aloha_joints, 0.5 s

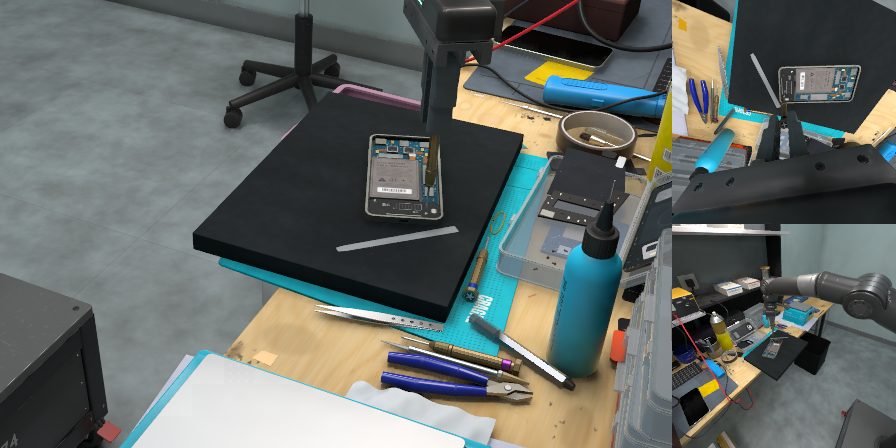R joints -10 64 -23 40 21 79 140, 839 34 136, 0 0 -100, -57 82 0, 13. Camera 1056 -688 532, -32 76 -57, 91 42 4
[-0.177, 1.118, -0.407, 0.698, 0.372, 1.377, 2.451, 0.12]

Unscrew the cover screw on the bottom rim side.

[-0.178, 1.121, -0.406, 0.708, 0.373, 1.365, 2.448, 0.08]
